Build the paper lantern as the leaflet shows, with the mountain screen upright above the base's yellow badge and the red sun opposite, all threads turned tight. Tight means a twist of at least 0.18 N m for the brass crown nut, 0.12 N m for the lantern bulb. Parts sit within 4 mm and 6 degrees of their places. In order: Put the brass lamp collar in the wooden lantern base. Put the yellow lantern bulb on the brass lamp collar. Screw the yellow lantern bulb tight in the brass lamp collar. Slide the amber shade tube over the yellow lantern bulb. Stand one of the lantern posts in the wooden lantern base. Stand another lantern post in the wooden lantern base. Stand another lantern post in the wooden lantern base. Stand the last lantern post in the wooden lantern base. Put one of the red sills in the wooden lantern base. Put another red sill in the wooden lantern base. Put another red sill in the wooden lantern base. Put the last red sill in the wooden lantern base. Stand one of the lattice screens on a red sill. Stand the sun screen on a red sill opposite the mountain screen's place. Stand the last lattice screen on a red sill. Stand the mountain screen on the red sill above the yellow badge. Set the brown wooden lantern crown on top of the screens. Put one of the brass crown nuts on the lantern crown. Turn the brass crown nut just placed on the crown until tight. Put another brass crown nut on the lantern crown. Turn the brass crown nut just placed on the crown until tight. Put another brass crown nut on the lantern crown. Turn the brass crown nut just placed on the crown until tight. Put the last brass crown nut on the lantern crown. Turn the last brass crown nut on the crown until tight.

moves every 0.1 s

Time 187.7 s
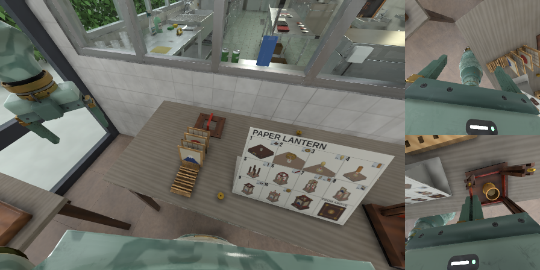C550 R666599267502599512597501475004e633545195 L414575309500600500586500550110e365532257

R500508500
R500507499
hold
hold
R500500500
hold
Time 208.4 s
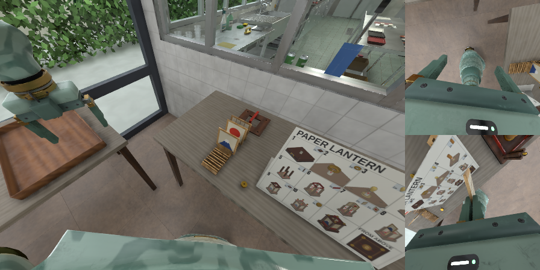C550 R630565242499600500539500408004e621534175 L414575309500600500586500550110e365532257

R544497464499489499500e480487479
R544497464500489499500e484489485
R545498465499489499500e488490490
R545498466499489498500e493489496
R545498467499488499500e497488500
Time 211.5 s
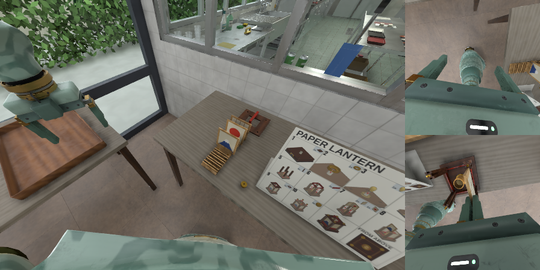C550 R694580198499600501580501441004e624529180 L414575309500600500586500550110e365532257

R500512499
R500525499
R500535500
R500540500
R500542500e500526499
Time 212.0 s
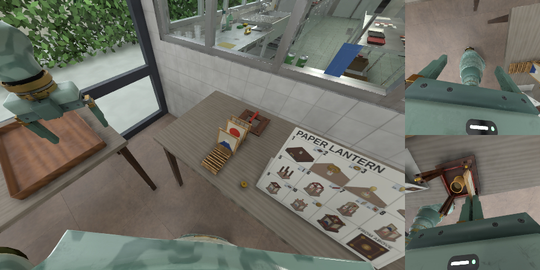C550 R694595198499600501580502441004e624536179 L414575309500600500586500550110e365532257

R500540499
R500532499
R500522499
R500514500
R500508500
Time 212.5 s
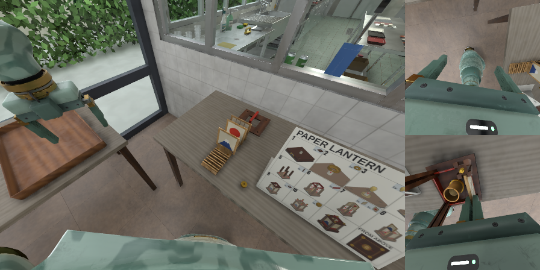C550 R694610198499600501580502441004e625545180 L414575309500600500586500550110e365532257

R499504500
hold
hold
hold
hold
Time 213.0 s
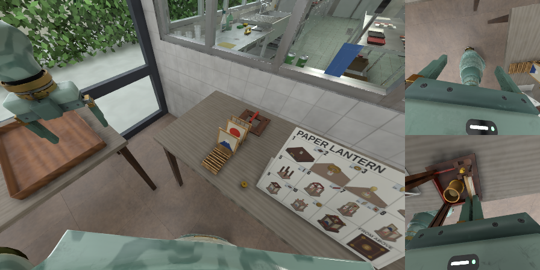C550 R694611198499600501580501441004e625545180 L414575309500600500586500550110e366532257

R501500500
hold
hold
hold
hold
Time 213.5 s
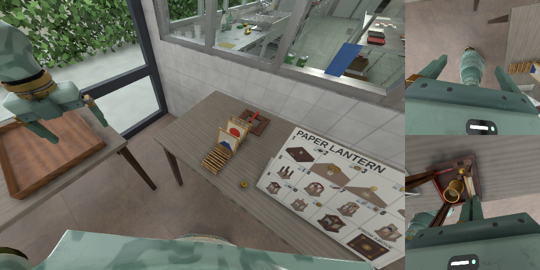C550 R694611198499600501580501440004e625545180 L414575309500600500586500550110e366532257

hold
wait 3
R500500500500500500520
hold
hold
hold
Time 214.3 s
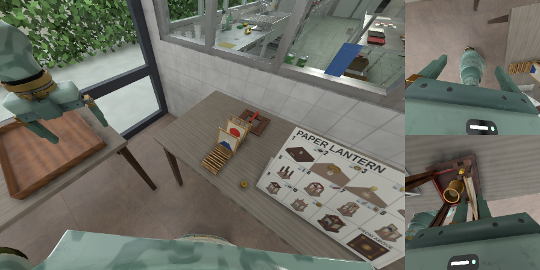C550 R694611198499600501580501440024e625545180 L414575309500600500586500550110e365532257

R500495500
R500489499
R499480499
R499471499
R500465500
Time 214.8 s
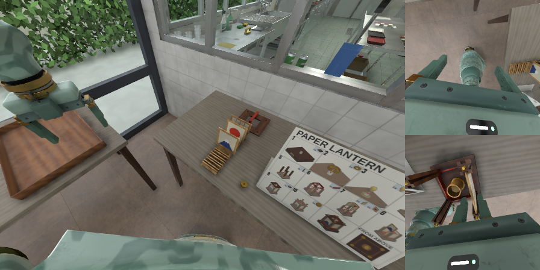C550 R694600198499600501580501441024e624540179 L414575309500600500586500550110e365532257

R500464501499500500500
R500468501e499485501
R500475500
R500484499500500500500
R500493500
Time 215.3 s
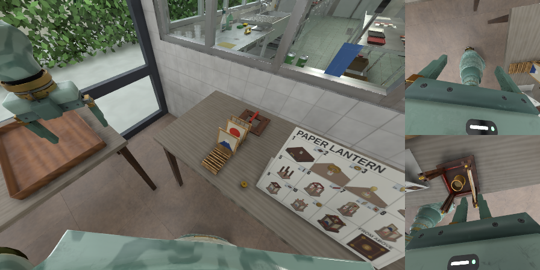C550 R694587198500600500580500441024e624532179 L414575309500600500586500550110e365532257

hold
R500500500
hold
B501501503
B506504512
B512509525
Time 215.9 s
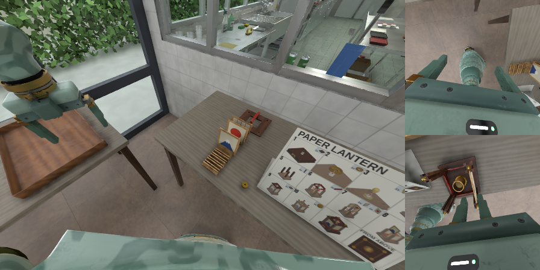C550 R694587198499600501580501441024e624532180 L414575309500600500586500550110e365532258

B517515539
B522519550
B526523559
B529526567
B531528572
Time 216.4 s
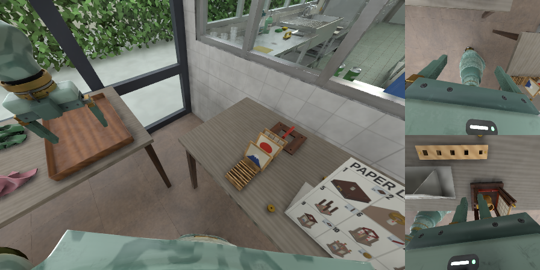C550 R694587198499600500580501441024e624532180 L414575309500600500586500550110e365532257

B532528574
B532528573
B530527571
B528525565
B525522558
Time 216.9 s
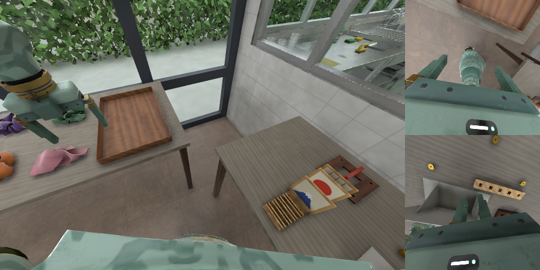C550 R694587198499600500580500441024e624532179 L414575309500600500586500550110e365532257

B521518547
B516514536
B510509523
B504504510
hold
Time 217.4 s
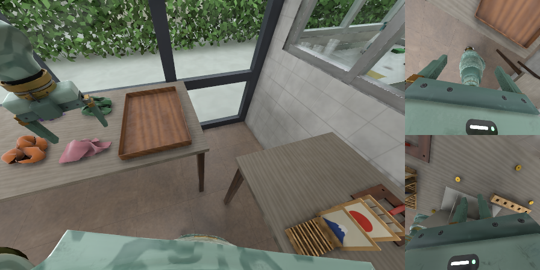C550 R694586198500600500580500441024e625532179 L414575309500600500586500550110e366532257

hold
hold
hold
hold
hold
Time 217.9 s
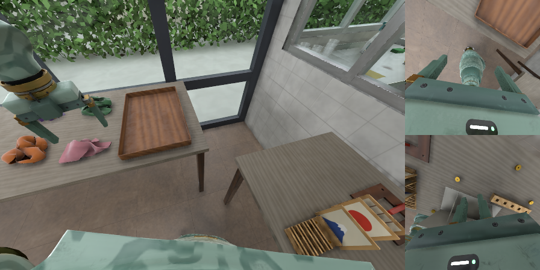C550 R694587198500600500580500441024e624532179 L414575309500600500586500550110e366532257

hold
R493503507500497500500
R485506515500494500500
R477507524500490500500
R472508533500487500500
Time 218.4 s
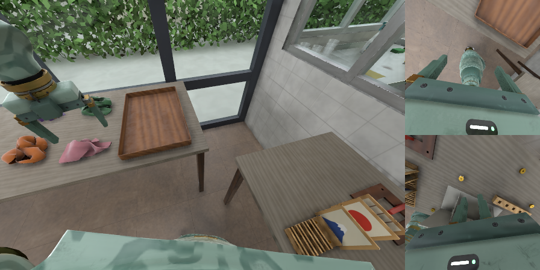C550 R688589204500600500585500448024e622533176 L414575309500600500586500550110e365532257

R468510537500486500500e494507491
R467511539501485501500
R466510539501485501500
R466510540500485501500
R466510540500485501500e504507504
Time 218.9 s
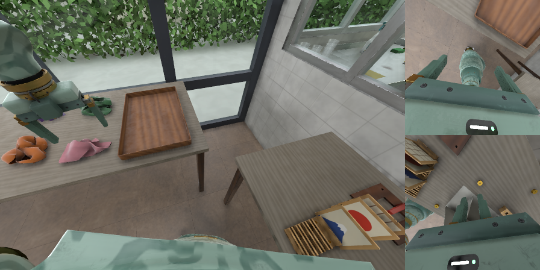C550 R671594223500600500596500471024e620535173 L414575309500600500586500550110e365532257

R466511540501485501500
R466511540501485500500
R466510539501485500500
R466510540501485501500e513507518
R467510540500485501500e515508522
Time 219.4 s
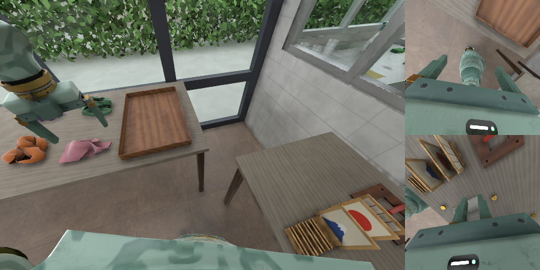C550 R651600246500600500600500502024e624539179 L414575309500600500586500550110e366532257

R467510539500485500500e515506523
R467511538501485500500
R472513533501488501500
R478516525500491501500
R487519514500494500500
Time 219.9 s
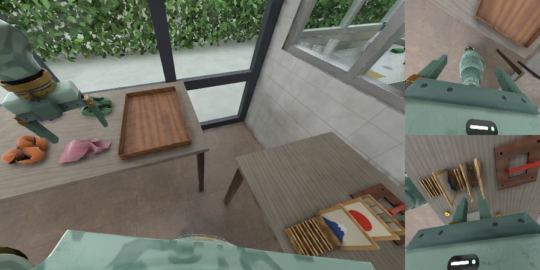C550 R635607264500600500597500526024e632541193 L414575309500600500586500550110e365532257

R495520506
R499514501
R500508500
R500505500
hold
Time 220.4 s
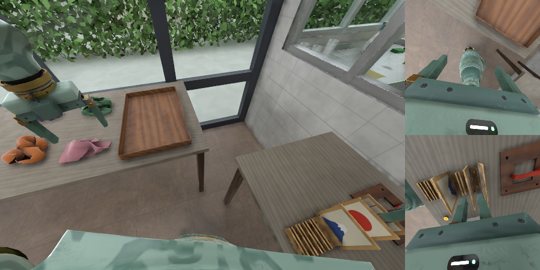C550 R633614266500600500596500528024e633541196 L414575309500600500586500550110e365532257

hold
hold
R497510501500499500500
R494520502e503506507
R496522501500499500500
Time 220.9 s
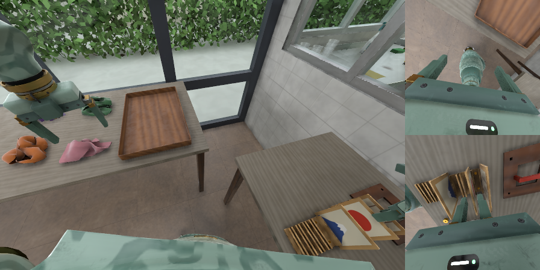C550 R632619267500600500596500529024e634543198 L414575309500600500586500550110e365532257

R499519500
R500514499
R500508500
R500504500
R500502499
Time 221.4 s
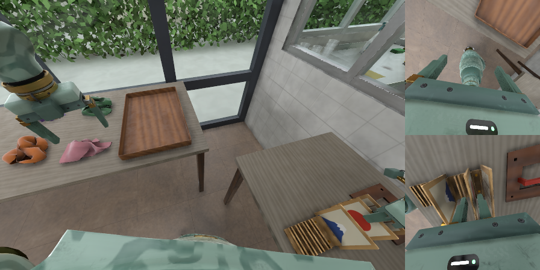C550 R632627267500600500596500529024e635544200 L414576309500600500586500550110e365532257

hold
R499500500
hold
hold
R500500499500500500476
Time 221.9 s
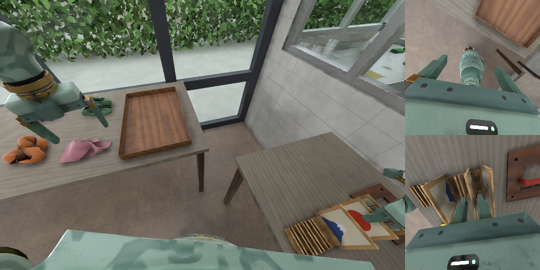C550 R631627267500600500596500529024e635544200 L414575309500600500586500550110e365532257

hold
hold
R500499500
R500497500
R500487500
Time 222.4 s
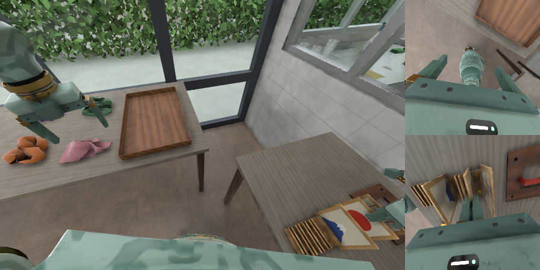C550 R631626267500600500596500529004e635544200 L414575309500600500586500550110e365532257

R500474500
R500461500e496497489
R500451500e496496489
R500446500e497495492
R500444500500500501500e498494496
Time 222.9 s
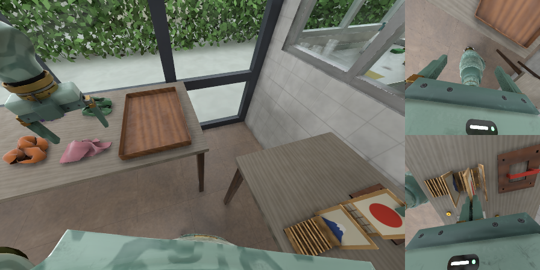C550 R632602267500600501596500530004e633542195 L414576309500600500586500550110e365532257

R500444500e499492498
R500444500e501492504
R500444501e503492508
R500444501
R500446500
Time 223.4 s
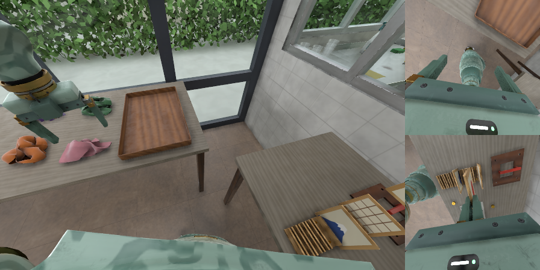C550 R632573267500600501595500530004e633536196 L414575309500600500586500550110e365532257

R500448500
R500456500e500478507
R499468501e499479505
R499482501e499487503
hold
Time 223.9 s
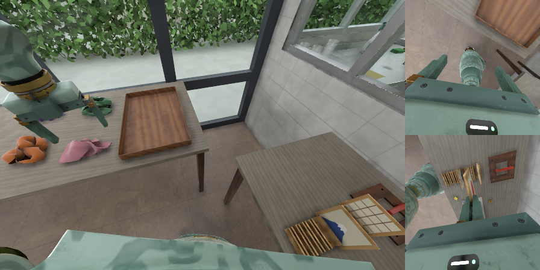C550 R632553267500600500595500530004e633526200 L414575309500600500586500550110e366532257

R501500500
hold
hold
hold
B500499498
B501497491
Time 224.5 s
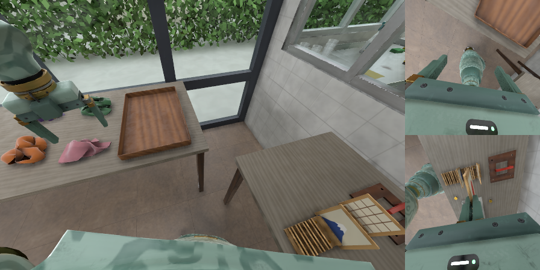C550 R632553267500600500595500530004e633526200 L414575309500600500586500550110e365532257

B502494482
B502491472
B503489463
B504486454
B504483446
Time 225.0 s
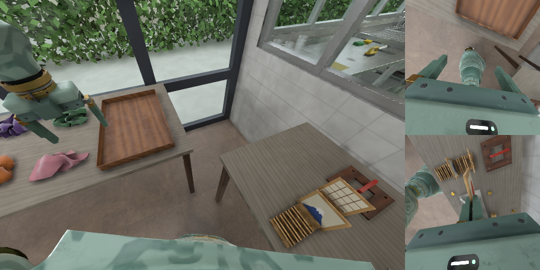C550 R632553267500600500595500530004e633526202 L414575309500600500586500550110e364532254

B504480440
B505479434
B505477428
B505476425
B505475422
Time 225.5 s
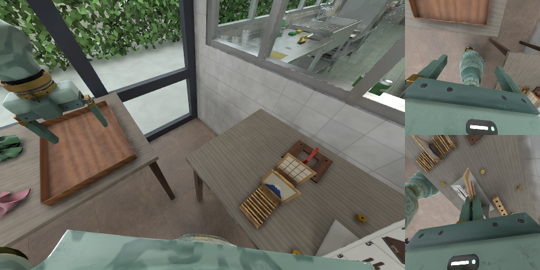C550 R632553267500600500595500530004e632526203 L414575309500600500586500550110e363532253

B506475421
B506474420
B505475421
B505475422
B505476426
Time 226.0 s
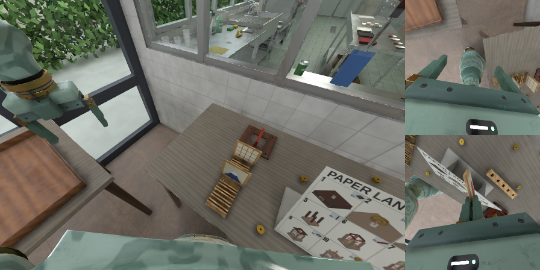C550 R632553267500600500595500530004e632526203 L414575309500600500586500550110e363532253

B505478430
B505480436
B504482442
B504484450
B504486458
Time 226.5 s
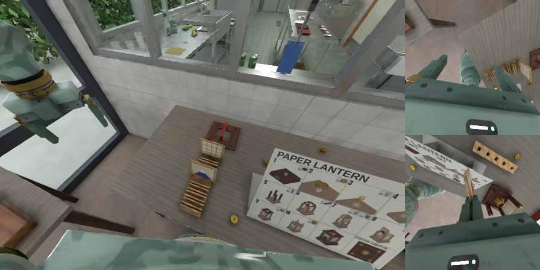C550 R632553267500600500595500530004e633526202 L414575309500600500586500550110e364532255

B503489467
B502492476
B501496485
hold
hold
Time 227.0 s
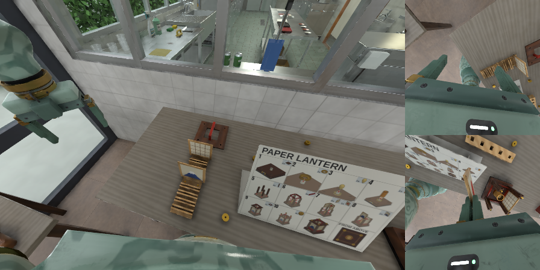C550 R632553267500600500595500530004e633526200 L414575309500600500586500550110e365532257

hold
hold
hold
hold
hold
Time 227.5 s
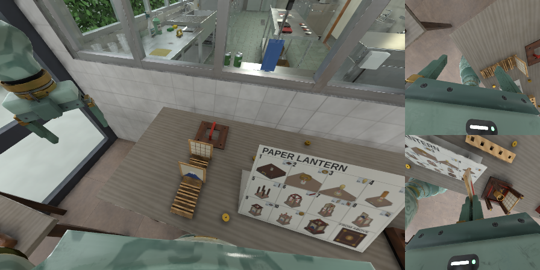C550 R632553267500600500595500530004e633526200 L414575309500600500586500550110e365532257

R508500496500496500500
R518501493500492500500
R525502491500488500500
R530503491500484499500
R533504490500483499500
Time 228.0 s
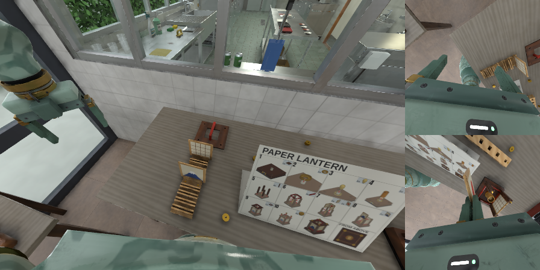C550 R644555263499600500587500549004e631523196 L414575309500600500586500550110e365532257

R533504490500482499500e497495496
R534505490500482499500e499497499
R534506491500482500500e500496502
R534506491499482500500e500495503
R534506490499481499500e501496505
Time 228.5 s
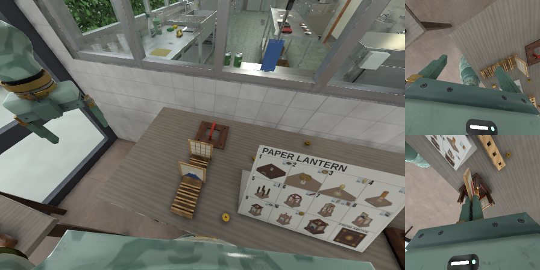C550 R662558258499600500565501576004e631521196 L414575309500600500586500550110e365532257

R533506490500482499500
R533507491500482499500
R533507491500482499500
R533507491500482500500
R531510492500483500500
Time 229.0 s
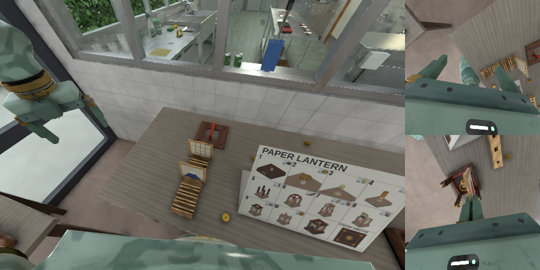C550 R681562254499600500536500593004e632519201 L414575309500600500586500550110e365532257

R526514493500485499500
R517518495500490499500
R509520498499495499500e503513502
R503515499e502510500
R500509500500500500500
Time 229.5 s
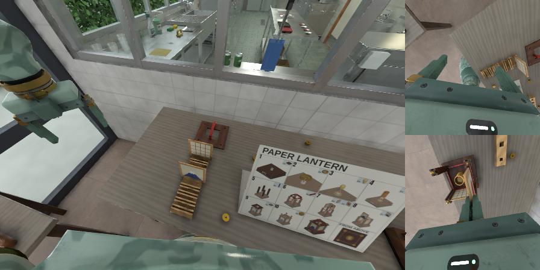C550 R687571252500600500523500597004e634523204 L414575309500600500586500550110e365532257

R500505500
hold
hold
R499500500
hold
hold
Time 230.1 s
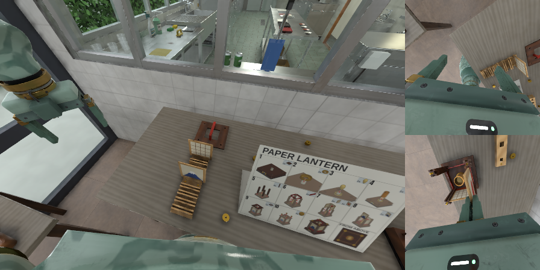C550 R687572252500600500524500597004e634524204 L414575309500600500586500550110e365532257

R498508498
R496516497
R497515498
R499510499
R500508500
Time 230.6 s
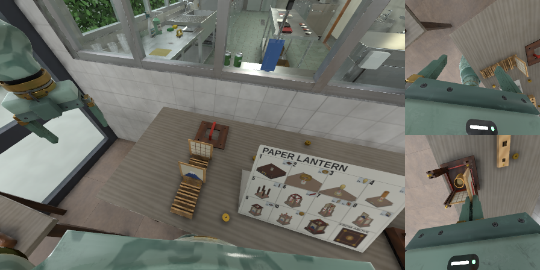C550 R686578251500600500524500597004e634525202 L414575309500600500586500550110e365532257

R500507500
hold
hold
hold
R500512499
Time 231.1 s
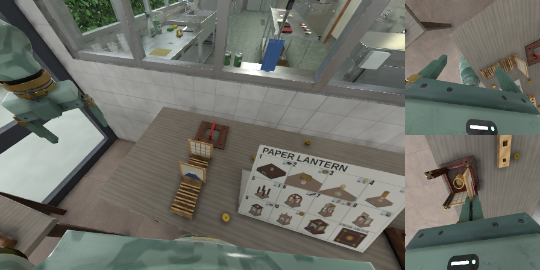C550 R686580251500600500524500597004e634526202 L414575309500600500586500550110e365532257

R500526499
R500535500
R500540500
R499542500
R499540500e503512504
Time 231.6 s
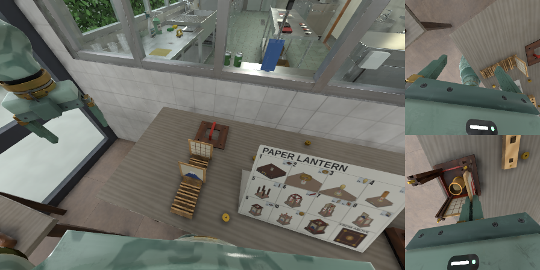C550 R686599251499600500524500597004e635531203 L414575309500600500586500550110e365532257

R500532500e502512503
R500522500
R500514499
R500509499
hold
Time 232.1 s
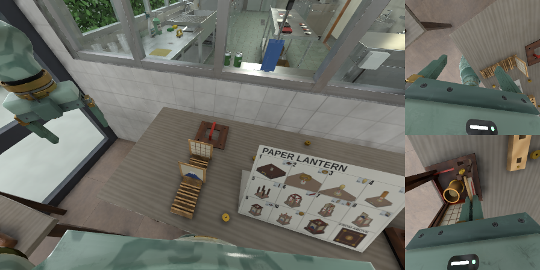C550 R686611251499600500524500597004e636535204 L414575309500600500586500550110e365532257

hold
R500502500
hold
hold
R500500500
hold
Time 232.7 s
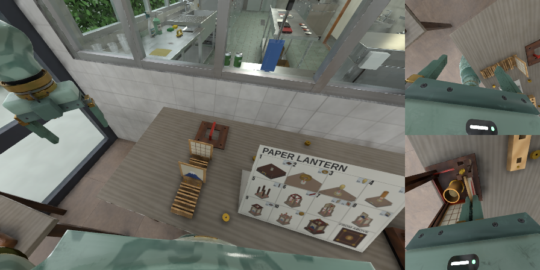C550 R686611251499600500524500597004e636535204 L414575309500600500586500550110e366532257

hold
hold
R500500500500500500520
hold
hold
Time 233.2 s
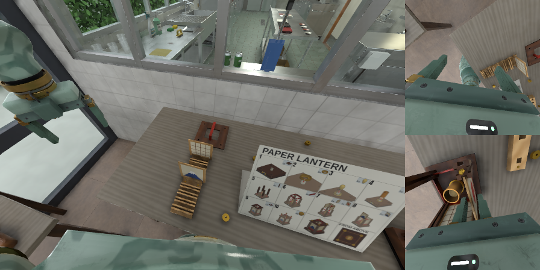C550 R686611251499600500524500597024e636535204 L414575309500600500586500550110e365532257

hold
hold
R500494499
R500487499
R500479500
R500473500
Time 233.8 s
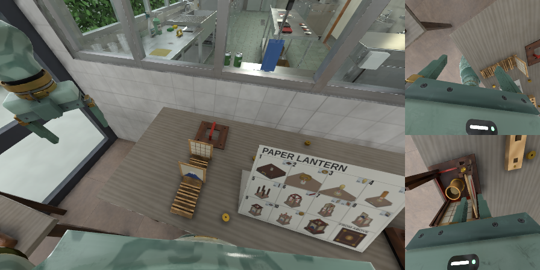C550 R686606251499600500524500597024e635534203 L414575309500600500586500550110e365532257

R500474500
R499479500
R499488500
R500496499
hold
